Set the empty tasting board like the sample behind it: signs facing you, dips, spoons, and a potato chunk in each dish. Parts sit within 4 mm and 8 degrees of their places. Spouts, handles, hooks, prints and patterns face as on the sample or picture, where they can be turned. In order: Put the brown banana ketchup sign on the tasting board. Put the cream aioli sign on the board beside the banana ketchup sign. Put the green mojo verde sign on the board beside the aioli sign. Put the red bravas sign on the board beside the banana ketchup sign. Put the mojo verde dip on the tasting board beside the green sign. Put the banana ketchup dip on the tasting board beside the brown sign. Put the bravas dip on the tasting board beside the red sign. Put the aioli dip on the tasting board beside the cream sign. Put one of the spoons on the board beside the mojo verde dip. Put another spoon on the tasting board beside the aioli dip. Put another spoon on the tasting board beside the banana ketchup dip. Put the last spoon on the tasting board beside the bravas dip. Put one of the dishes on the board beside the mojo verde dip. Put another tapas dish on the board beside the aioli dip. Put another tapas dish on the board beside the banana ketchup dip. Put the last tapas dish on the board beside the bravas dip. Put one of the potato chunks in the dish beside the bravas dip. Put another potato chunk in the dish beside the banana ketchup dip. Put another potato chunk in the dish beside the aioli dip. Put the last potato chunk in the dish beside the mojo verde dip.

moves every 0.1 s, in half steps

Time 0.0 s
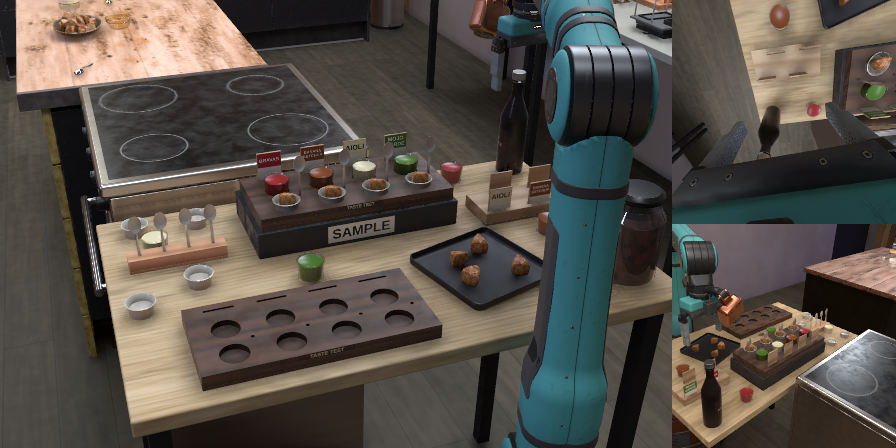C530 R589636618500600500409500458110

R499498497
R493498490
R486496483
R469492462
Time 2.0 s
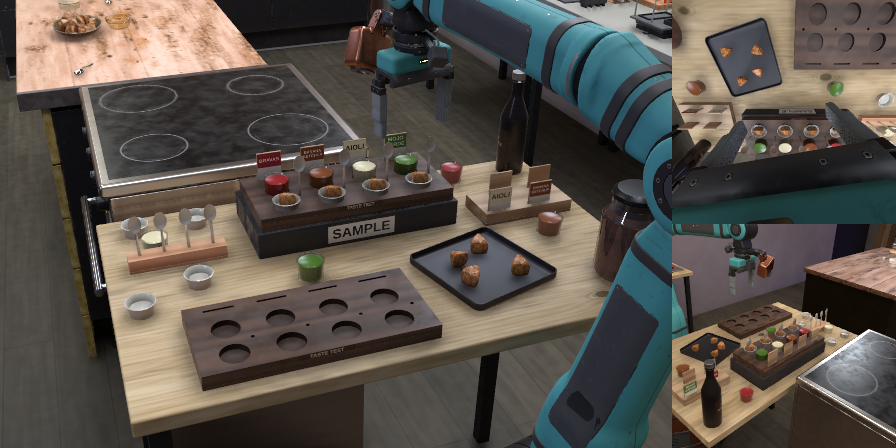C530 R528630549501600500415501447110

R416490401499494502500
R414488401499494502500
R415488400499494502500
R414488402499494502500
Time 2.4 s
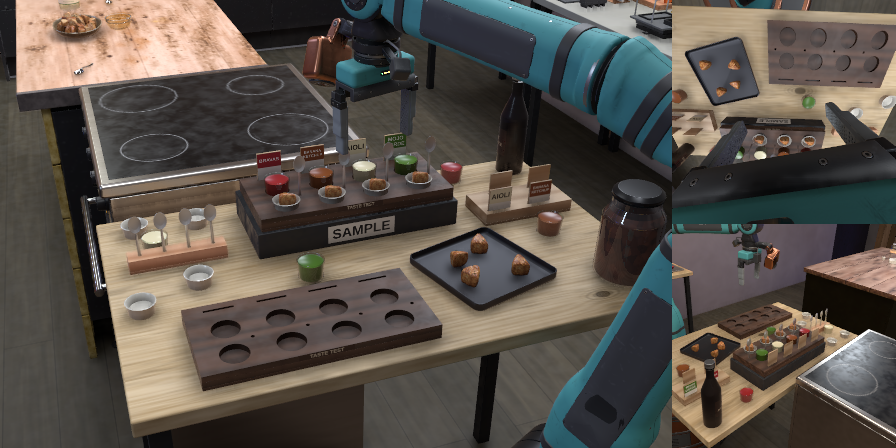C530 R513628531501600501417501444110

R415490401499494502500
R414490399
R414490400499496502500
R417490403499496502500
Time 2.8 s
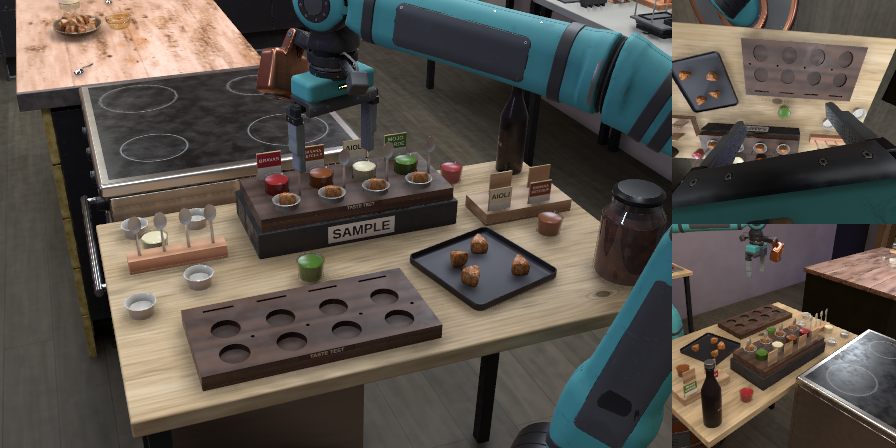C530 R497627513501600501419501441110

R423490412
R437490427
R457492448
R474494468
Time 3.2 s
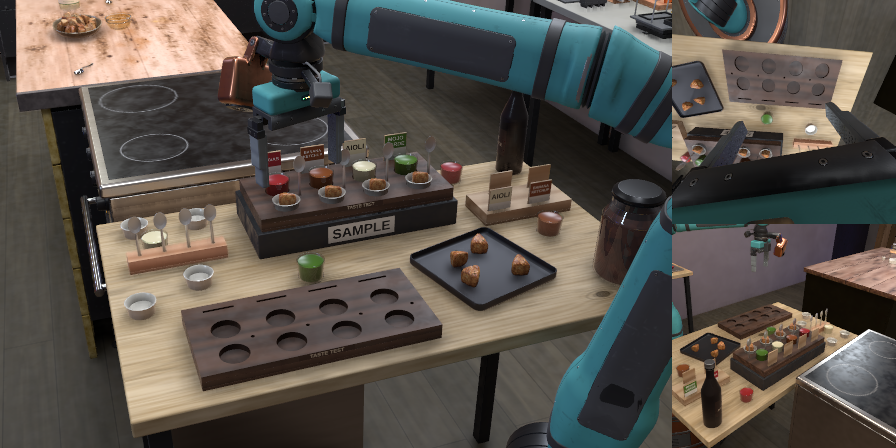C530 R487625501500600501420501440110

hold
hold
hold
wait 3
R502496497
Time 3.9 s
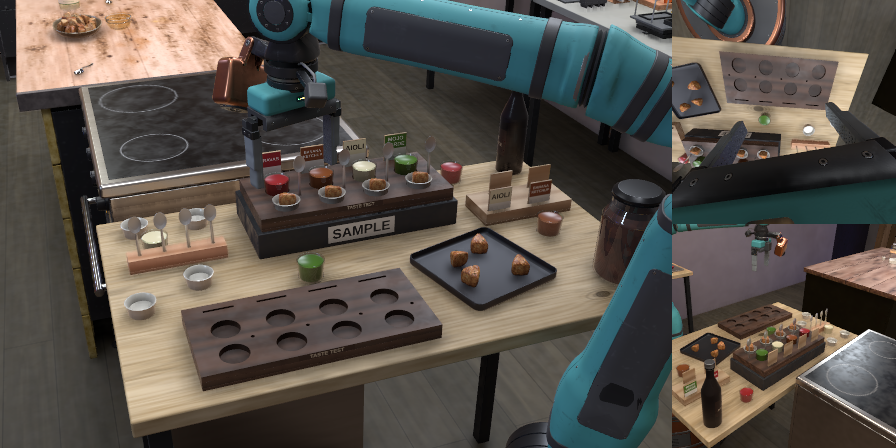C530 R485625500500600500420500440110

hold
hold
hold
E498497
E488480
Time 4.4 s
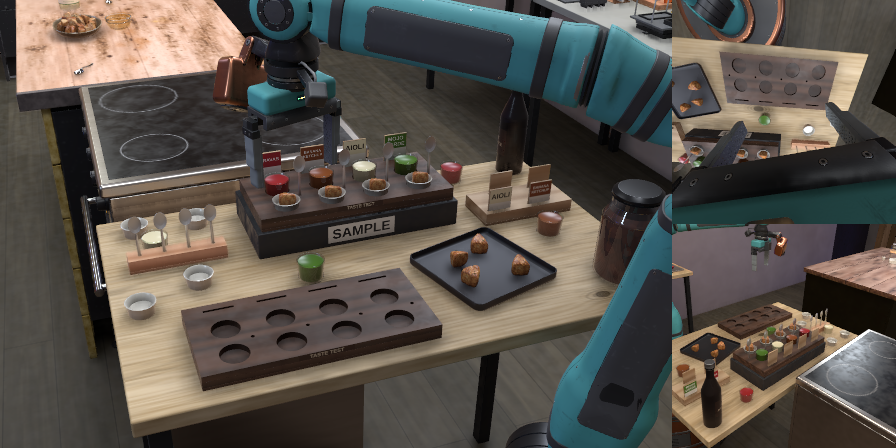C530 R486625500500600500420500440110

E469449
E448415
E432388
E425376
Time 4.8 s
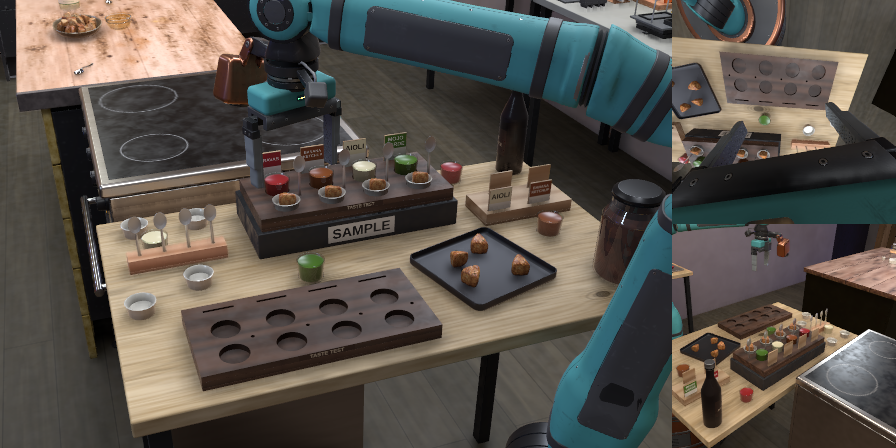C530 R486625500500600500420500440110

E428382
E442406
E464441
hold
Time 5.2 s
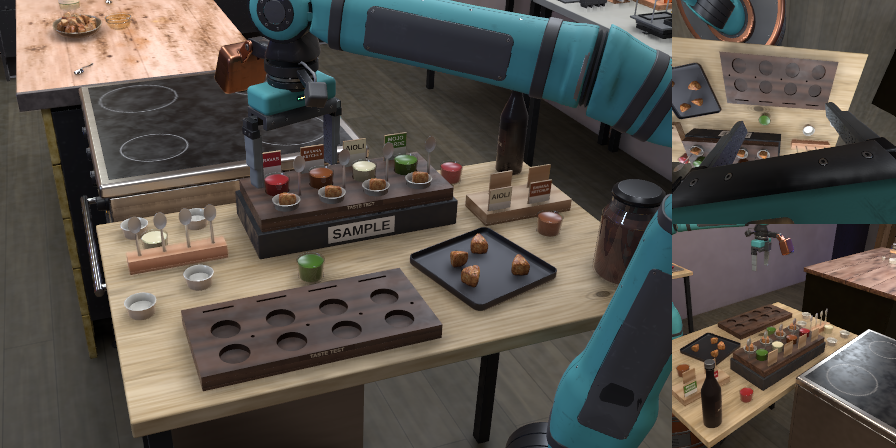C530 R486625500500600500420500440110

hold
hold
hold
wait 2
R514500505
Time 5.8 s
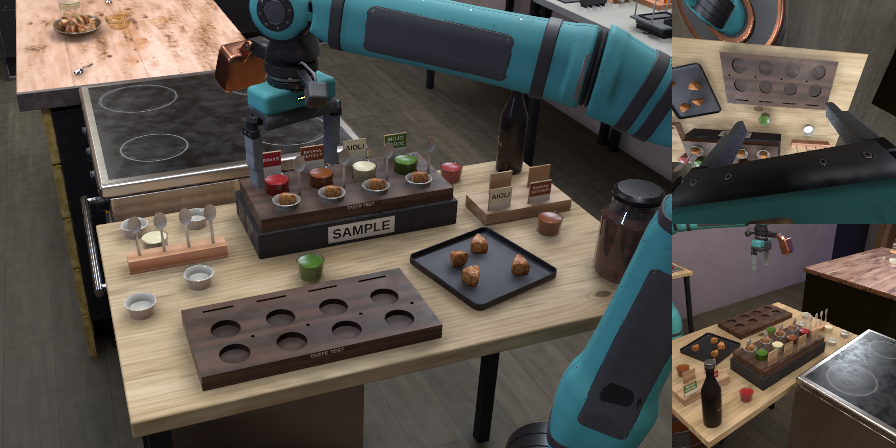C530 R486625500500600500420500440110

R528500513
R554500525500498500500
R577500537
R600502547500498500500
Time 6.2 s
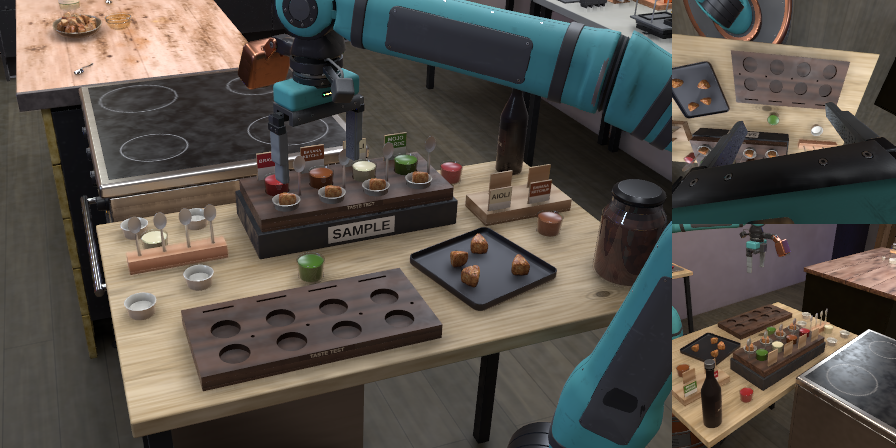C530 R496625506500600500420500440110

R610502553500498500500
R615502554500496500500
R615502557501496498500
R614502555
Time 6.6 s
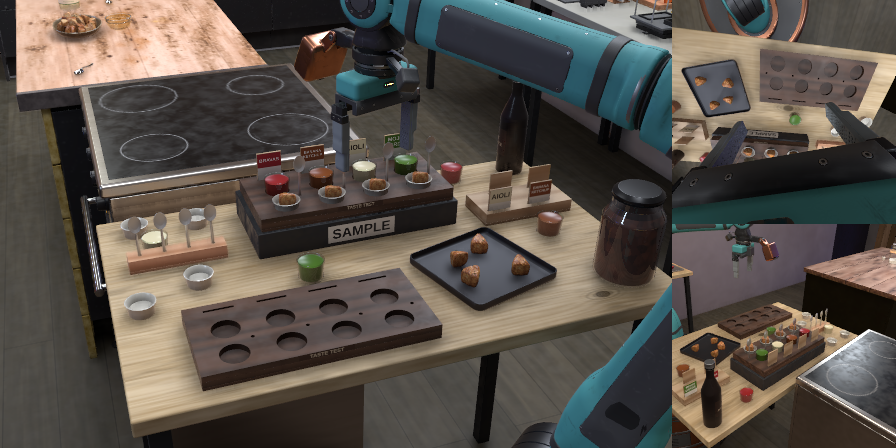C530 R516626516500600499421499438110

R612504555503496500500
R610504554
R608502553501496498500
R605502552
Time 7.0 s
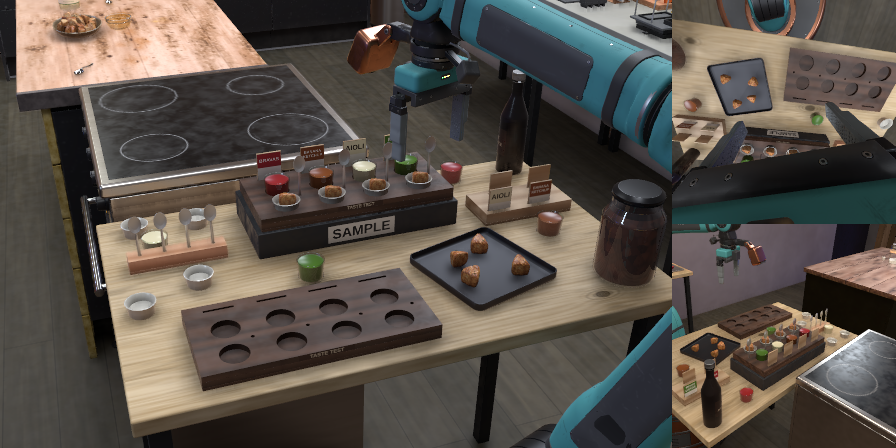C530 R536627526499600499423499437110

R599502550503498497500
R581502541
R557500529
R533500517
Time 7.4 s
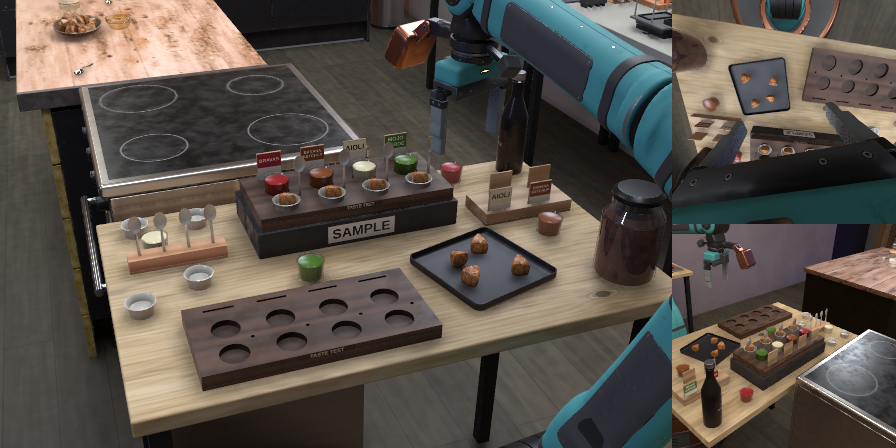C530 R549628532499600500423499436110

hold
hold
hold
hold
E500512
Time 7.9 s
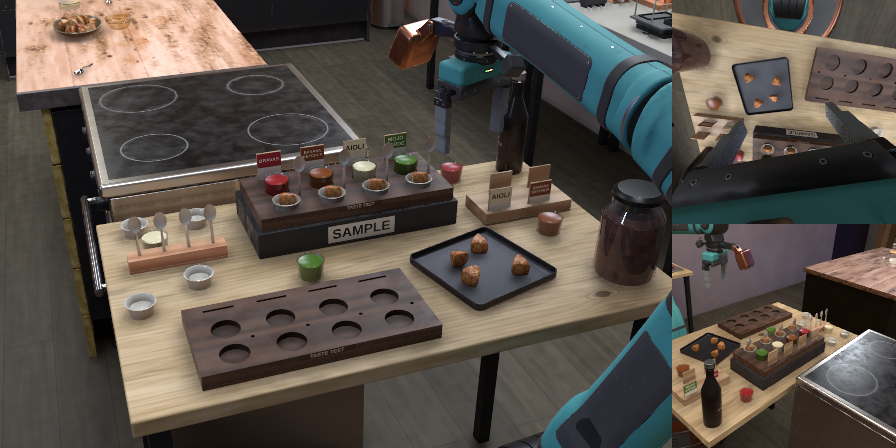C530 R551628533500600500423500436110

E500537
E500571
E500602
E500623
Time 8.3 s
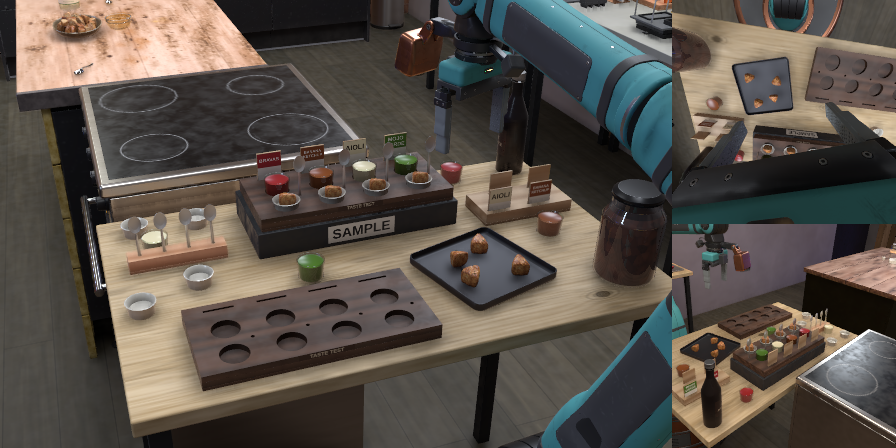C530 R551628533500600500423500436110

E500629
E500619
E500594
E500558
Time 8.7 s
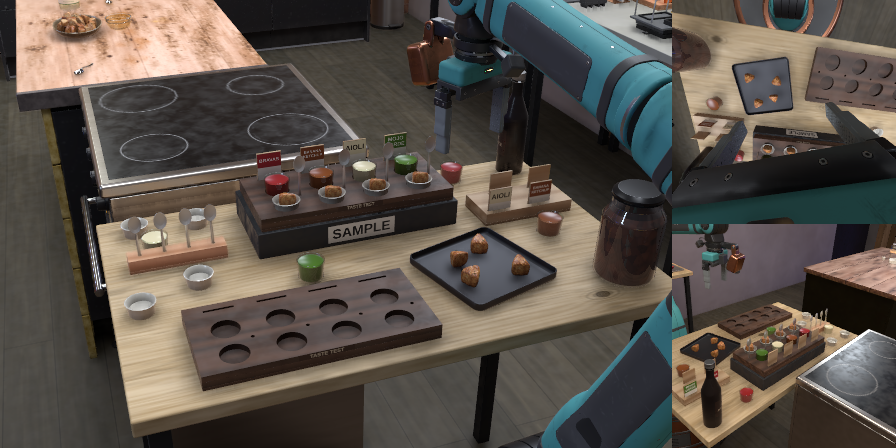C530 R551628533500600500423500436110

hold
hold
hold
hold
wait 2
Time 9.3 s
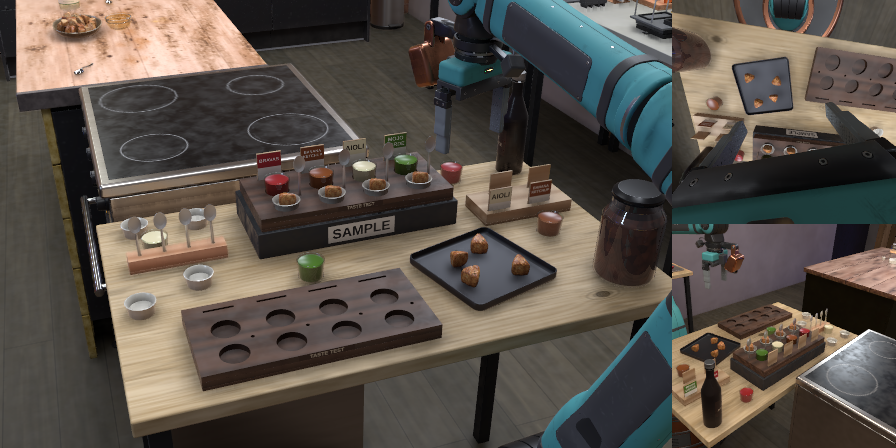C530 R551628533500600500423500436110

R503488503
R506476508500498500500
R519468527500494500500
R534470547500486500460
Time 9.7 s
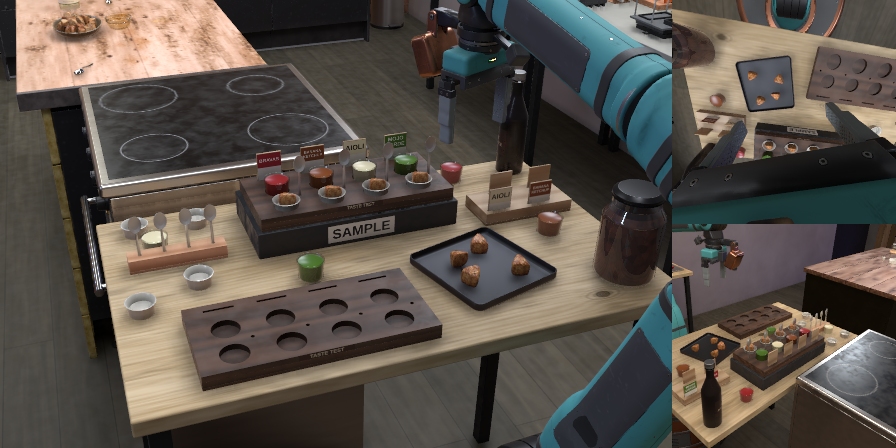C530 R553624536500600500425500434110

R549488566500476500460
R558510576500468500460
R559530580500462500460
R559544579500458500460
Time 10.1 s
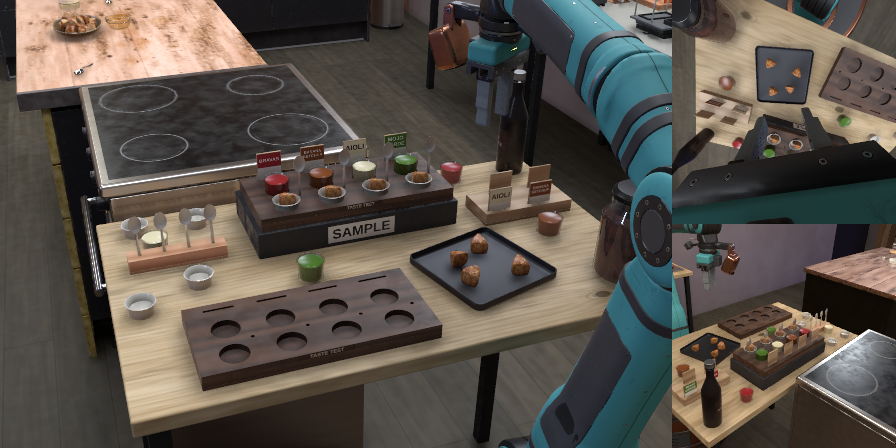C530 R563626550499600500440500420037

R559552576500456497474
R557556574500458497500
R556558573502458499500
R555560571500458500500
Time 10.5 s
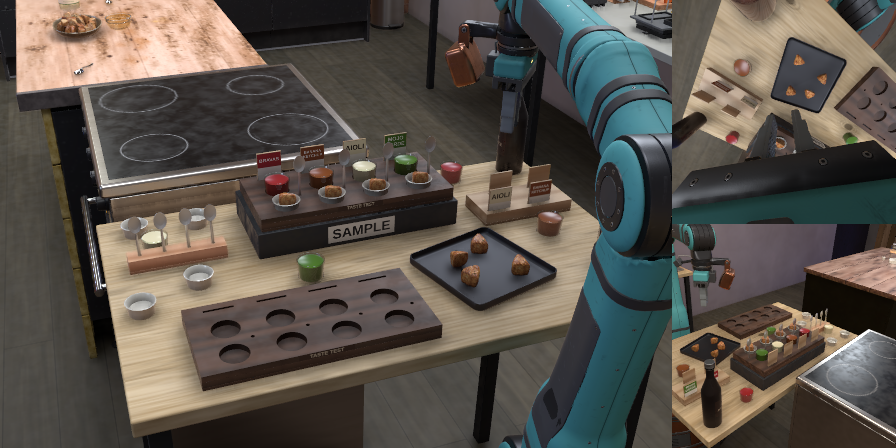C530 R573636564500600500463500407022

R555560570502458499500
R555558570502458499500
R553558570502458499500
R554560570500458500500
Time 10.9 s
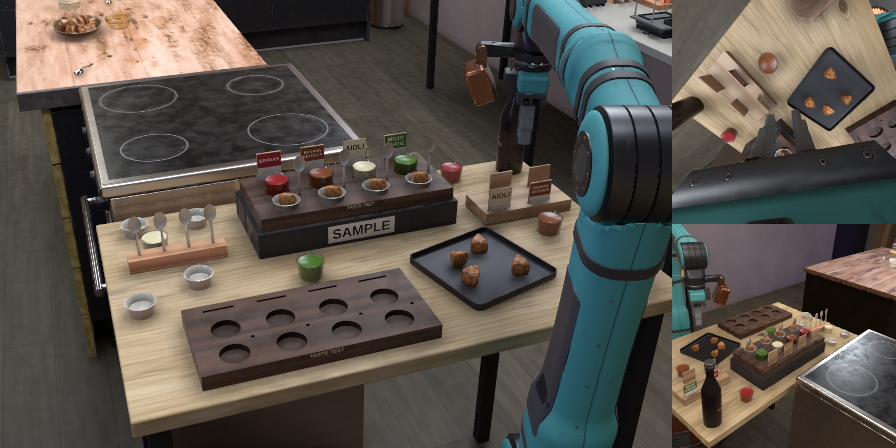C530 R583647577499600500489500401022

R553562571500458498500
R553562570500458498500
R553566568502458498500
R548570563502460500500
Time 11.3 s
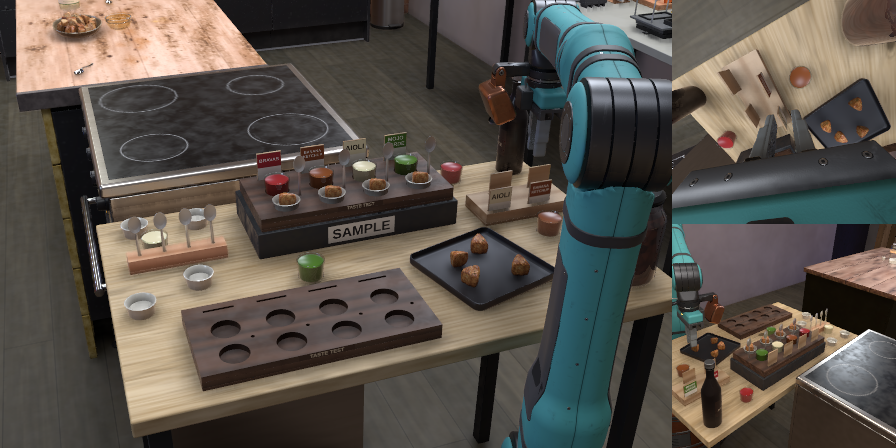C530 R592660590500600500516500401022

R542574554502468500500
R533574541500478500500
R519560523500488498500
R508542508
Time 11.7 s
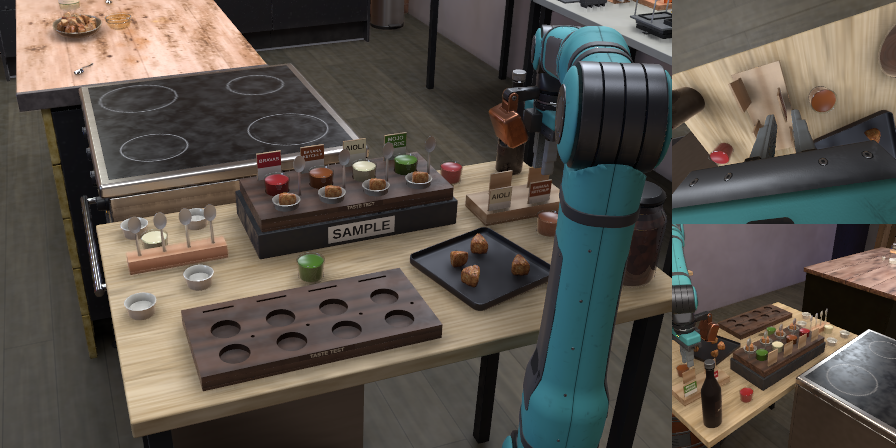C530 R598673597500600500529500404022

R502520501
hold
hold
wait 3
R497496497
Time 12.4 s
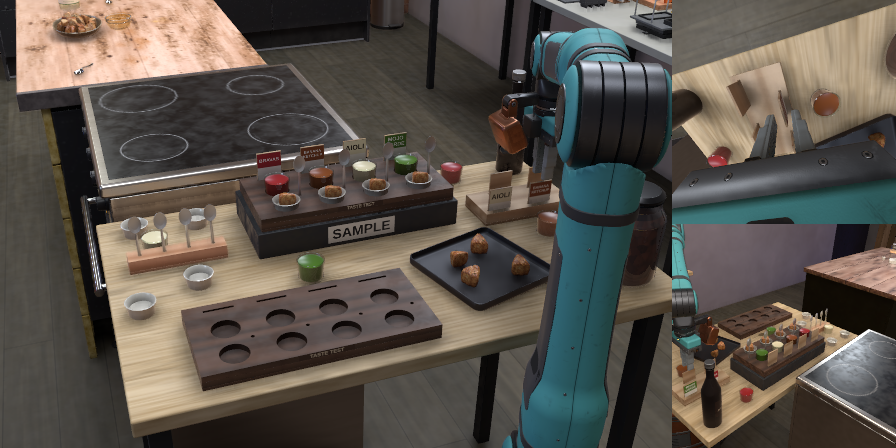C530 R598674597500600500529500404022

hold
hold
hold
R500502500500498500500
R500506500499496502500
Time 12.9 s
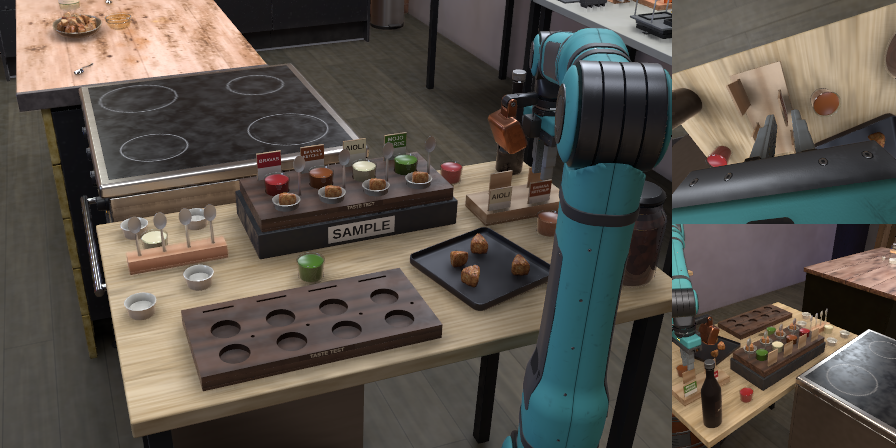C530 R598675597500600500530500405022

R502512501
R503516499500496500500
R501524498
R499530496
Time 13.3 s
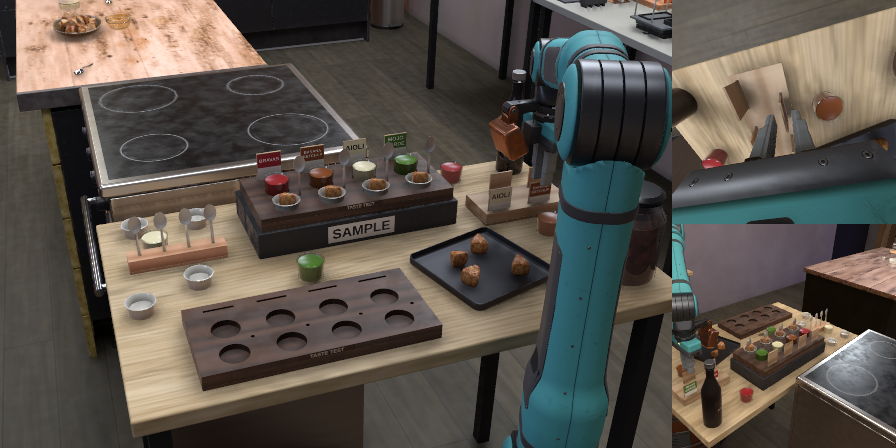C530 R598678598500600500532500405022

R499530497
R499522497502500501497
R499512497
R499506497
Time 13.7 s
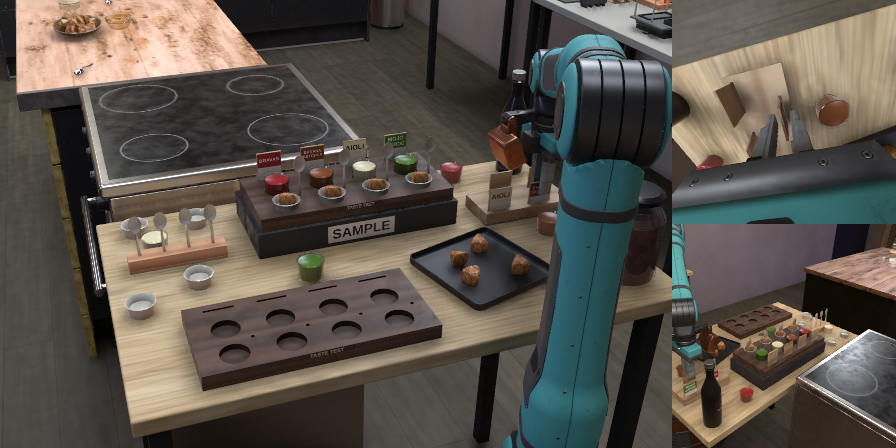C530 R598683598500600500532500405019

R501500498500500500497
hold
R501498498500500500497
hold
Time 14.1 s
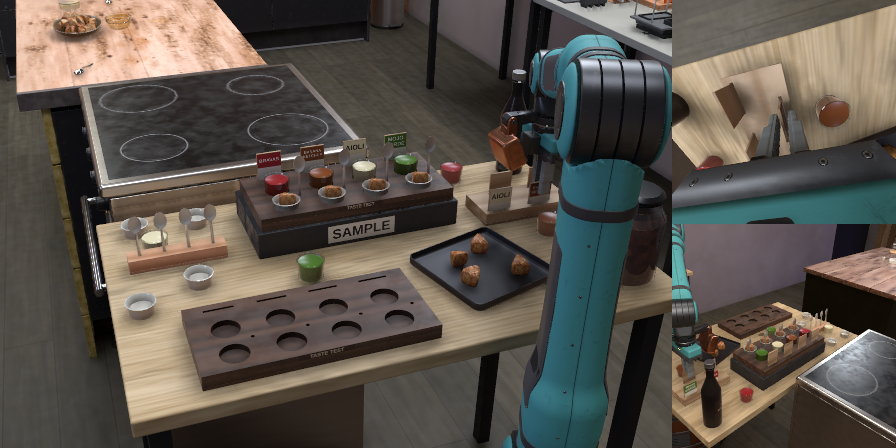C530 R598683598500600500532500405013

R499498497500500500497
hold
R499496497500500500497
hold
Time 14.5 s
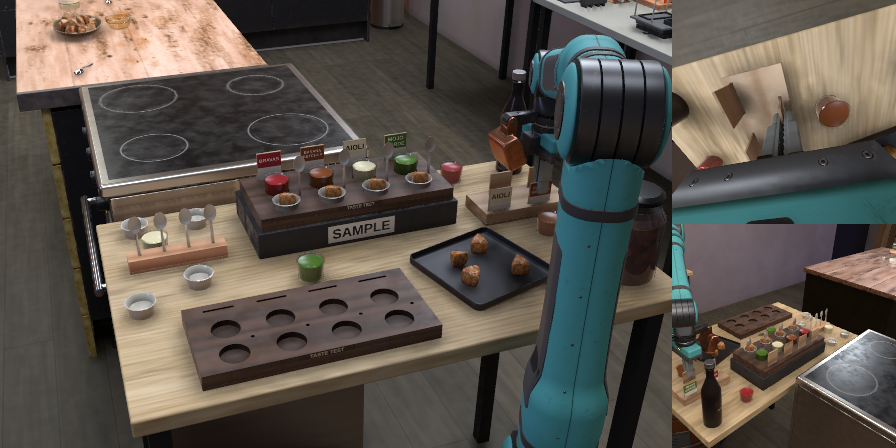C530 R598683598500600500532500405003

R499498497500500500497
hold
hold
R501498498500500500507
hold
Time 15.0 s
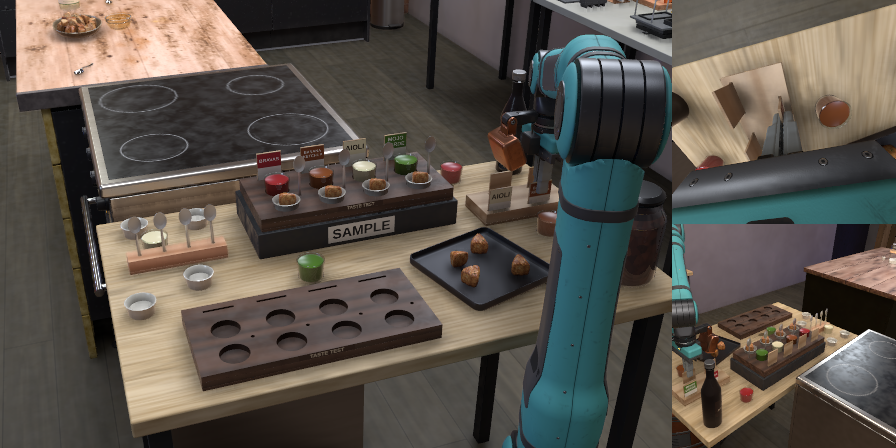C530 R598683598500600500532500405002

hold
hold
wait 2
R499486497
R499472497
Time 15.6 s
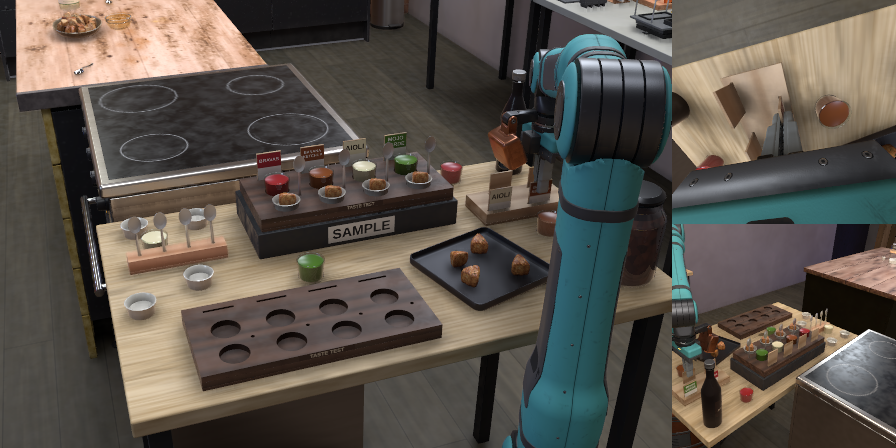C530 R598682598500600500532500405003

R499456497
R499444496
R495428490
R486418478
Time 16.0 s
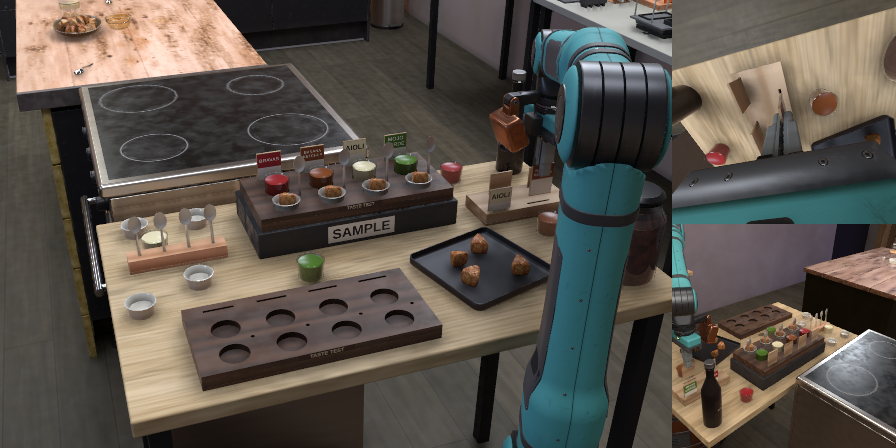C530 R598671597500600500532500405003

R463420460
R439432442
R416452430
R403468423
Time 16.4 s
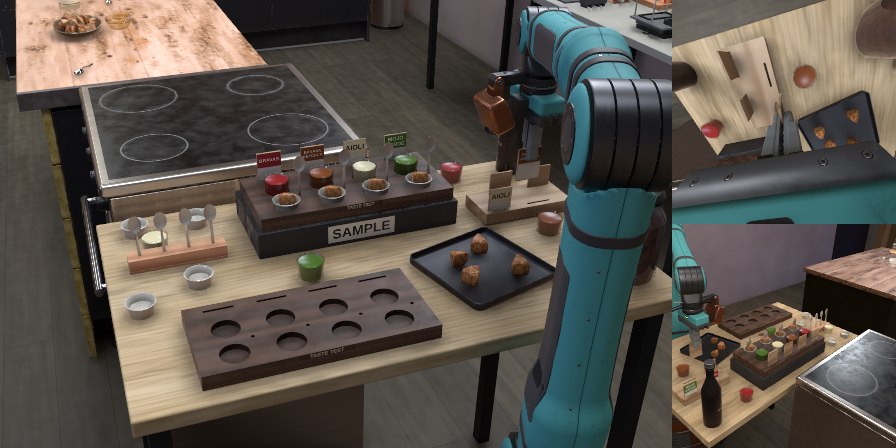C530 R586660587500600500532500405003

R396484425
R392492426
R391498430497500501500
R391500429
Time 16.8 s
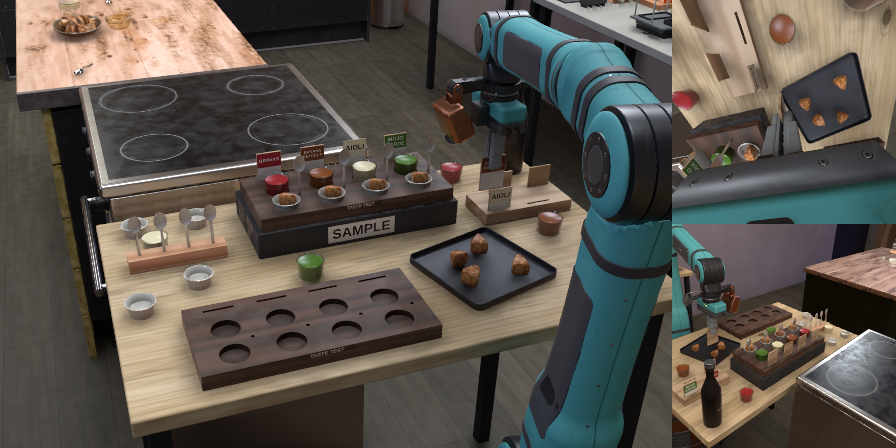C530 R567659574501600500532499405003

R390502431
R388502431
R388502431
R388502431
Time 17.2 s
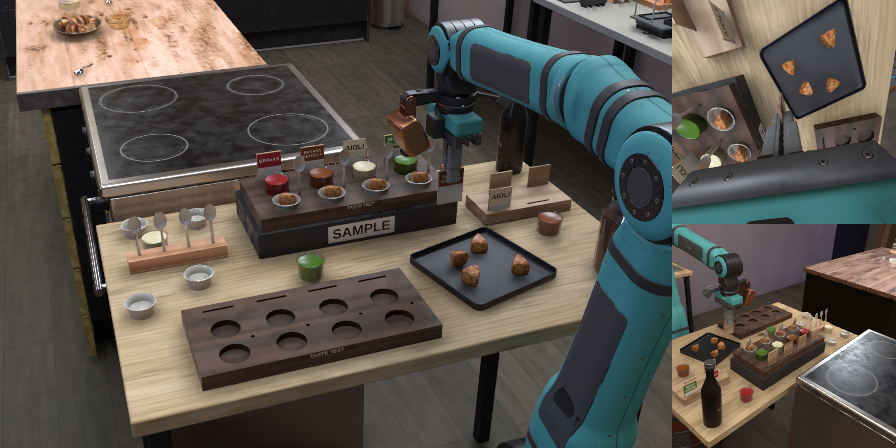C530 R547659561501600499532499405003

R388502431
R388502431497500501500
R388502431
R388500431
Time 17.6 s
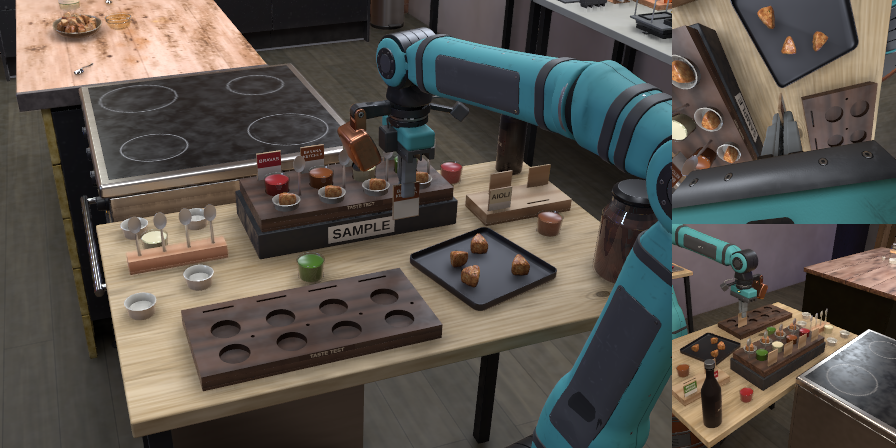C530 R526660549501600499532498405003

R388500433
R388500433
R388502431
R388502431497498501500
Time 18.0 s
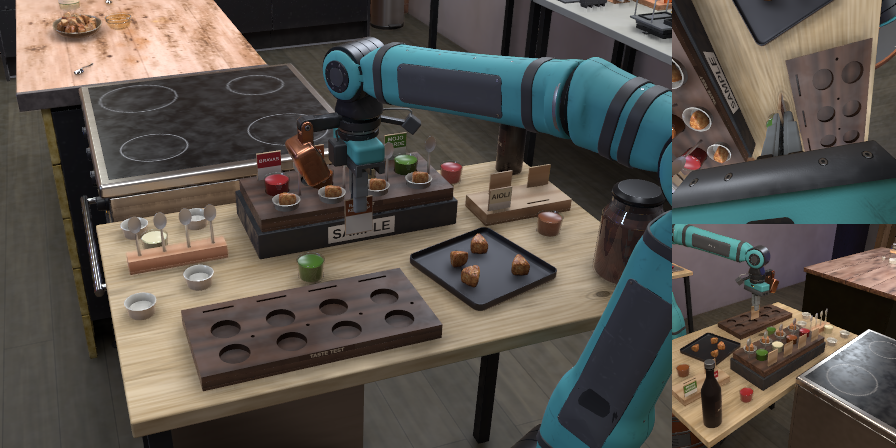C530 R506660537501600499532498405003

R388502431
R388506430
R389514430
R392524433
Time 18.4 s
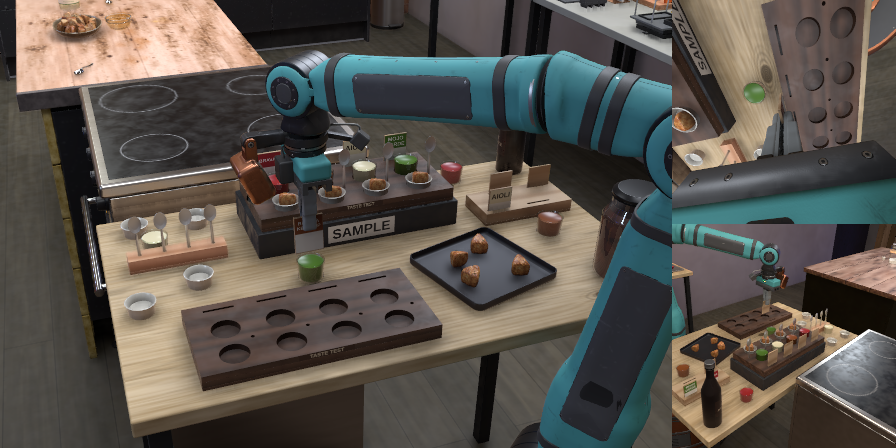C530 R486662525502600498533498405003

R406538442
R423552452
R452552468
R475542485
